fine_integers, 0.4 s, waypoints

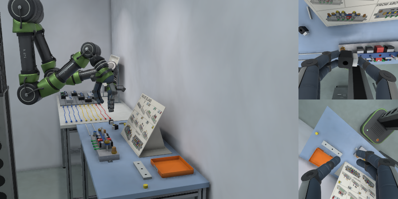R 398 -359 1145, 0 0 -100, -70 71 0, 35, tips 0 -26 146, 12 26 146, -12 26 147. L 498 67 1008, -4 4 -100, -16 -99 -3, 36, tips 0 27 145, 12 -26 146, -12 -26 146. Base. Camera 174 -1782 1453, 29 94 -21, 96 -29 0
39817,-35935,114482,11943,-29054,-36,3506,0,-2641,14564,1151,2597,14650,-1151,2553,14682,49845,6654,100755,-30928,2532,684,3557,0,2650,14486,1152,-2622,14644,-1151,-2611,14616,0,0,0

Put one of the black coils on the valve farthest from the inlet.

39818,-35951,114480,11946,-29059,-33,3536,0,-2634,14568,1151,2585,14725,-1151,2563,14676,45227,-6895,99380,-28674,11244,1491,2062,0,1154,14035,1151,-1265,14266,-1152,-1342,14240,0,0,2
